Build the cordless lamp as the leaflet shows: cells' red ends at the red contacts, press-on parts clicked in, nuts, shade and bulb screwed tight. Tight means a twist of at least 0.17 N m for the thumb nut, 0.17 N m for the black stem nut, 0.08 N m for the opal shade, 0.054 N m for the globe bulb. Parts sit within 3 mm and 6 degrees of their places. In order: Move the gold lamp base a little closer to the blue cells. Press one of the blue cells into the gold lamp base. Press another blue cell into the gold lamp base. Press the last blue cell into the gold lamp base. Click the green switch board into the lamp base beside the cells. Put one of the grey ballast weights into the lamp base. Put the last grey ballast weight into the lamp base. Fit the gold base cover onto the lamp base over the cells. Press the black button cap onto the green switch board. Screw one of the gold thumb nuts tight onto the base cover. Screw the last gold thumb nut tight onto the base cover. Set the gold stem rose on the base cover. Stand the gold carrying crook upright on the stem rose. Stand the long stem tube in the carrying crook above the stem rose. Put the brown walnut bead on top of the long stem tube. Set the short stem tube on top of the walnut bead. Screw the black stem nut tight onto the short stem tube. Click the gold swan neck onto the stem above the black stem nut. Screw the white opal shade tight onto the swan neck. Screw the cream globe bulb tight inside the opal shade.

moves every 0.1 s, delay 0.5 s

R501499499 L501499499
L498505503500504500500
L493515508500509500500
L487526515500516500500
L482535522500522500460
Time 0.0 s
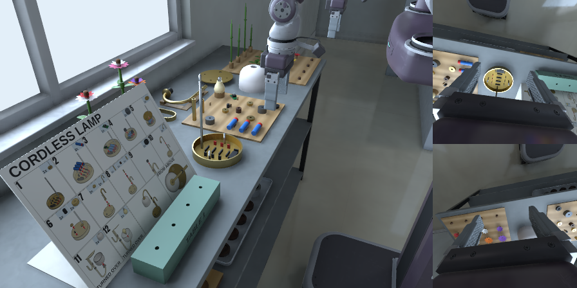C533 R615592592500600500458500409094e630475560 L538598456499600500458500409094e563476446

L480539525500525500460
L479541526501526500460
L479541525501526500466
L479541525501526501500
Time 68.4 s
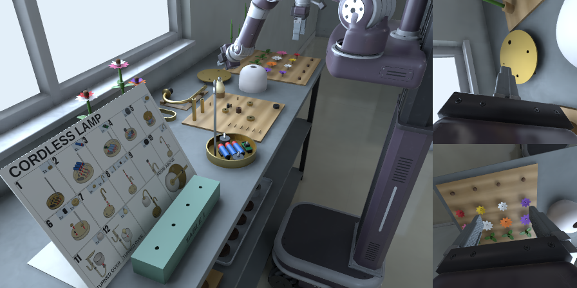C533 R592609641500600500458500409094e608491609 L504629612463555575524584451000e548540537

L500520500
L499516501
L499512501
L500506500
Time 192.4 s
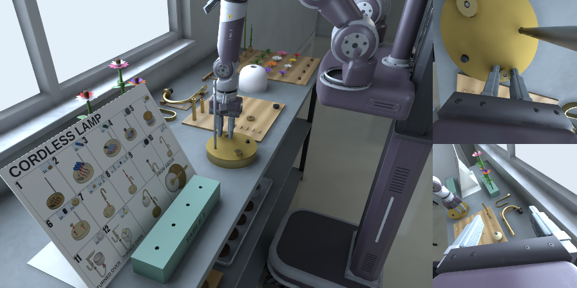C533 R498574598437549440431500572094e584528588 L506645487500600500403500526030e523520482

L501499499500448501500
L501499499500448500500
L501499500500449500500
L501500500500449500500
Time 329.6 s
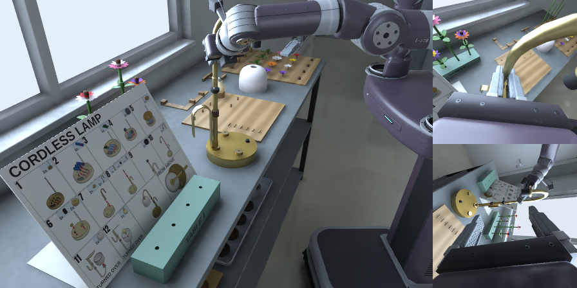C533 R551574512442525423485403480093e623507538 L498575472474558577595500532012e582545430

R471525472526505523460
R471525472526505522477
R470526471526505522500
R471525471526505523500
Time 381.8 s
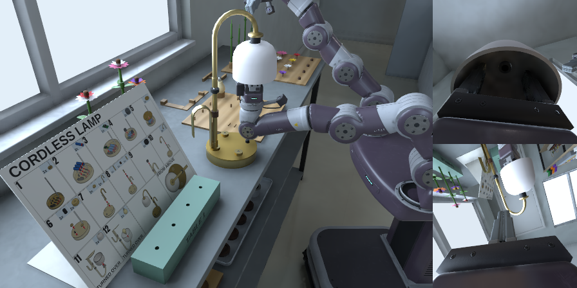C533 R525556525467533412590483460000e589583555 L525571479500400501497501600075e588615455

hold
hold
L501497498500478500500
L501497497500456500500
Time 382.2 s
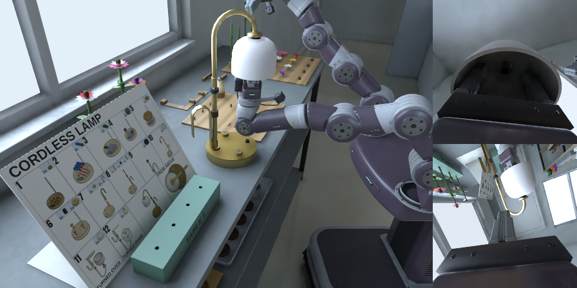C533 R525556525467533412590483460000e589583555 L525568479503400501497501600074e587614455

L501497497499448500500
L502497497499447500500
L503497497499448500500
L503498497499448500500
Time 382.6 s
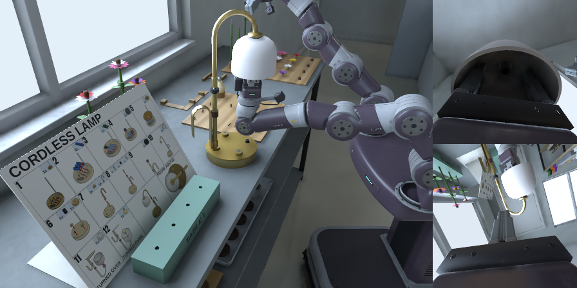C533 R525556525467533412590483460000e589583555 L525568478502400501484500599074e587613455

L503498498499448500500
L502498498499448500500
L502498499499448500500
L502498499499447500500
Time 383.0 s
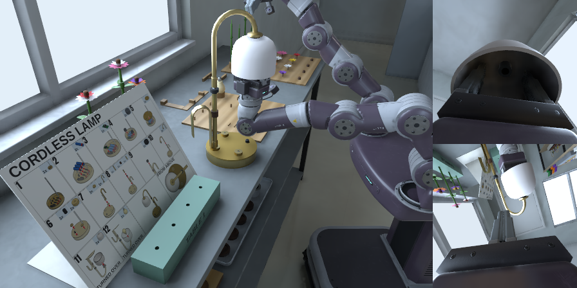C533 R525556525467533412590483460000e589583555 L525568478501400502424500565075e588612454

L503498499499447500500
L503498500499448499500
L502498500499448499500
L502498500499448499500
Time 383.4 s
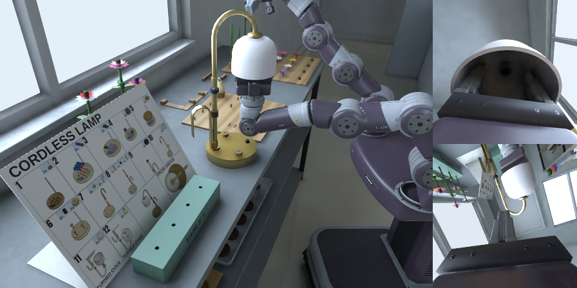C533 R525556525467533412590483460000e589583555 L526568477499400501402501481075e589610453

L502498501499448499500
L501498501499448499500e501503501
L501498501499448499500
L501498501499449499500
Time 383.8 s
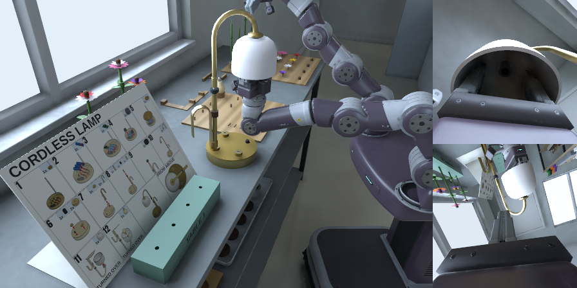C533 R525556525467533412590483460000e589583555 L527568478498400500446501416075e590610454

L500498501500448499500
L500498501500448499500
L500499501500448499500
L499499501500448499500
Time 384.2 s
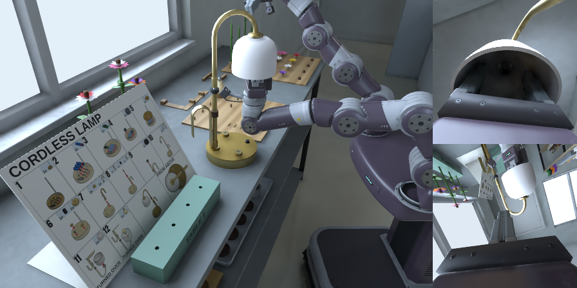C533 R525556525467533412590483460000e589583555 L527568478499400498523502403075e590611455

L499499501500448499500
L499499500500448499500
L499499500500448499500
L499499500500448499500
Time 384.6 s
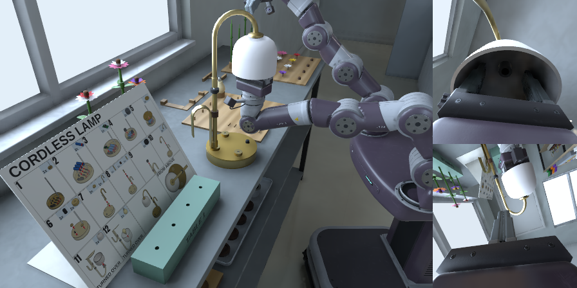C533 R525556525467533412590483460000e589583555 L527568479500400497580502440075e589611455

L499499500500449499500
L499499499500452500500
L499499499500470500500
hold
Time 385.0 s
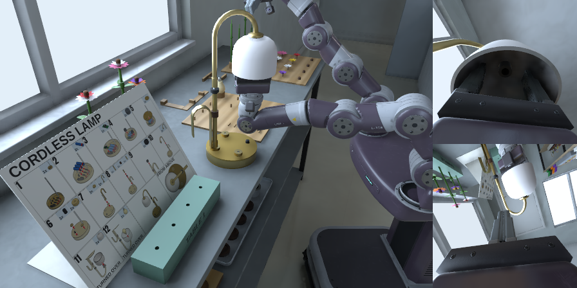C533 R525556525467533412590483460000e589583555 L526568479502400498599502516075e588612456

hold
hold
L501501499
L501503499
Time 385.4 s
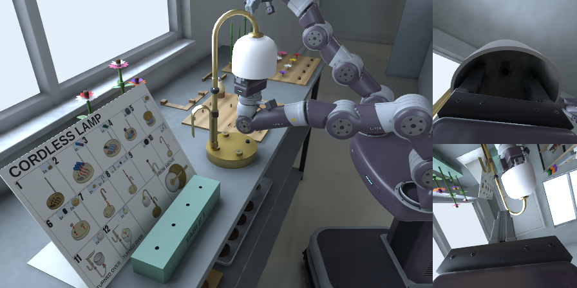C533 R525556525467533412590483460000e589583555 L525568479503400499561501579075e586612455

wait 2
L500503500500501499490
L500503500500501499490
L500503499500500500490
L502499499500500500489
L503496498500500499500
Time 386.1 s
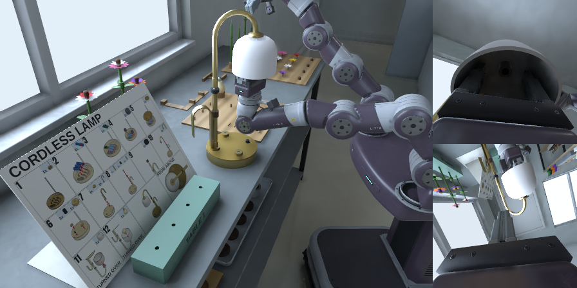C533 R525556525467533412590483460000e589583555 L526568479503400499560501580075e586612455

L503494498499503498500
L502495498499522498500
L502498499500543499500
L502499499501552500500
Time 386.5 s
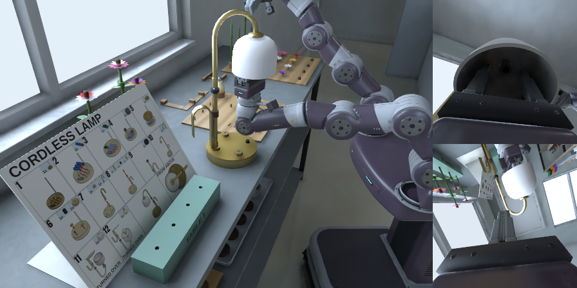C533 R525556525467533412590483460000e589583555 L525569479502400499560501580054e587613455

L502499500501553500500
L503499499500554500500e501503500
L503499499500553500500
L503499498500553499500
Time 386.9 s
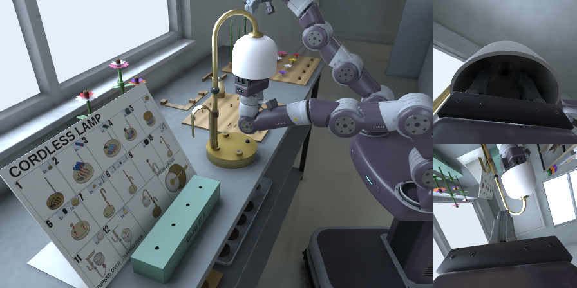C533 R525556525467533412590483460000e589583555 L526567479500400500583500556054e588610455

L502500498500553499500
L502499498501554500500
L502498498501554500500
L502499498500554500500
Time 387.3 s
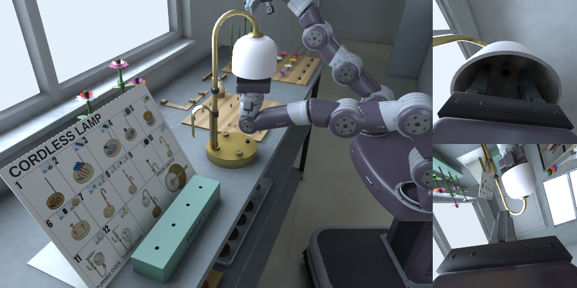C533 R525556525467533412590483460000e589583555 L526567479501400500599501488054e588611455

L502499497500553500500
L502499497500553499500
L501499498500553499500
L501499498501553500500
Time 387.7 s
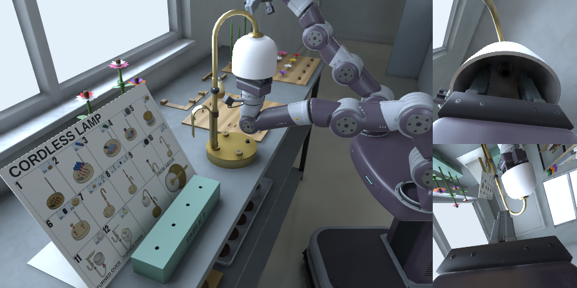C533 R525556525467533412590483460000e589583555 L527567479500400500559500419054e589610455

L500499498501554500500
L500499498500553500500
L500500497500553500500
L500500498501554500500e499505500
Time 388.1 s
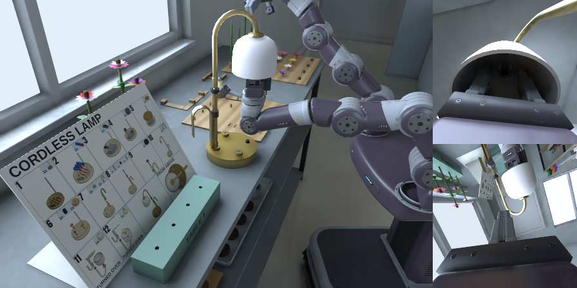C533 R525556525467533412590483460000e589583555 L527567478500400501472500404054e589610454

L500499499501553500500
L500499499500553500500
L500499499500553500500
L500499499500554499500
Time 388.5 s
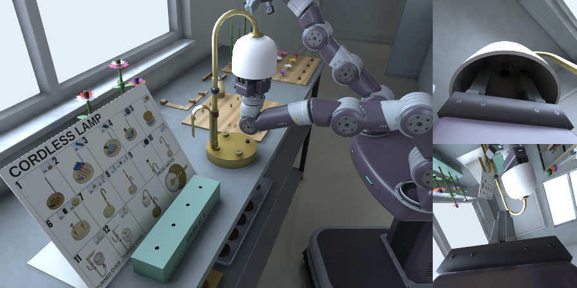C533 R525556525467533412590483460000e589583555 L526567478500400500416500446054e589610454

L500499499500554499500
L500499499501553500500
L500499500501553500500
L501499501501554500500
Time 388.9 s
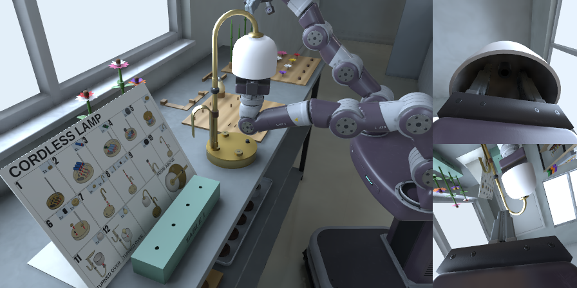C533 R525556525467533412590483460000e589583555 L526567478500400500406500534054e589611454

L502499500500550500500
L501499499500530500500
L501499499500511500526
hold
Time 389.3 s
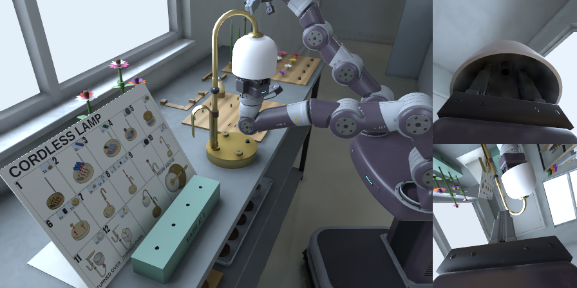C533 R525556525467533412590483460000e589583555 L525567478500400500460500592054e588611454

hold
L501499498501499500500
hold
hold
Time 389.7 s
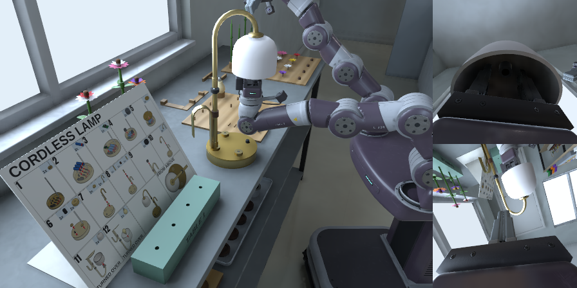C533 R525556525467533412590483460000e589583555 L525567478500400501507501600059e588611454

hold
hold
hold
hold
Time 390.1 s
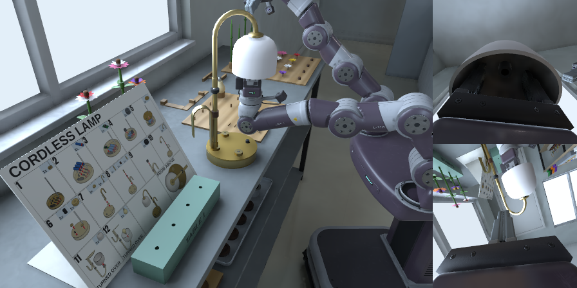C533 R525556525467533412590483460000e589583555 L525567479500400501507501600074e588611454

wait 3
L502500498501496500500
L502500498500478500500
L502500497500458500500
L502500497500448501500
L503500497500446501500
L503500497500446501500
L503500497499446501500
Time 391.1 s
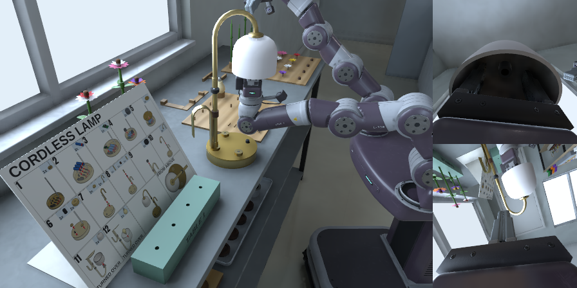C533 R525556525467533412590483460000e589583555 L525567478500400501493501600074e588610454

L503500498499446501500e501504499
L504500498499447501500
L504500499499447501500
L503500499499446501500
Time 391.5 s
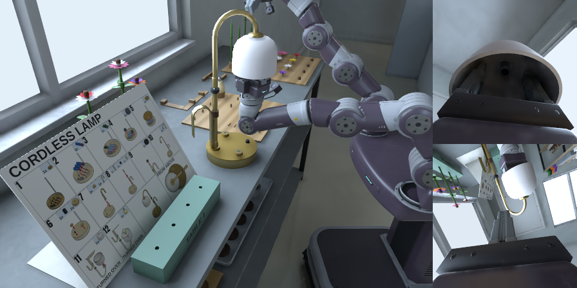C533 R525556525467533412590483460000e589583555 L525567478500400500430500572074e588610454

L503500500498446501500
L503500500498447500500
L503500500498448500500
L503500501498447500500
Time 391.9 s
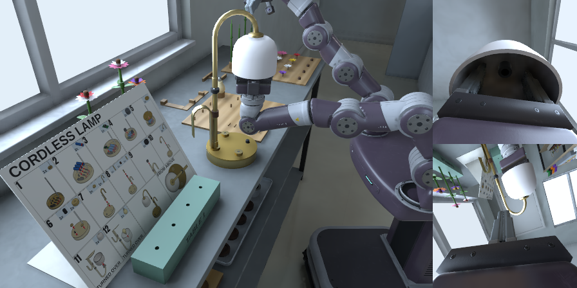C533 R525556525467533412590483460000e589583555 L526567477500400499400500498074e589610454

L502500501498447500500
L502500501498447500500
L501500501498447500500
L501500501498448500500
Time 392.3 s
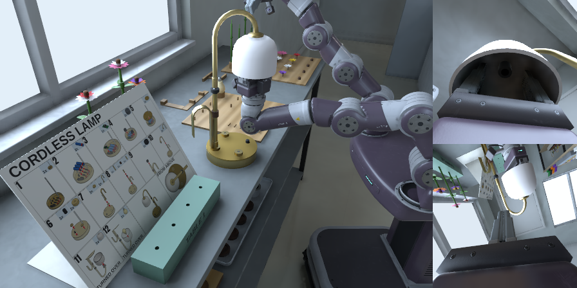C533 R525556525467533412590483460000e589583555 L527567478500400499433501426074e590610454

L500500501498447500500
L500500501498447499500
L500500500498447499500
L499500500498447499500
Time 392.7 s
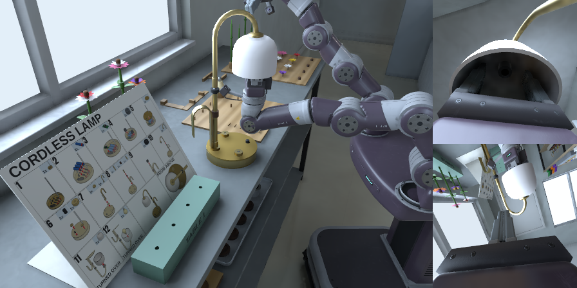C533 R525556525467533412590483460000e589583555 L527567478501400499519502402074e589610455

L499500499498447499500
L499500499498447499500
L499500499499447498500
L499500498499447498500e501503498
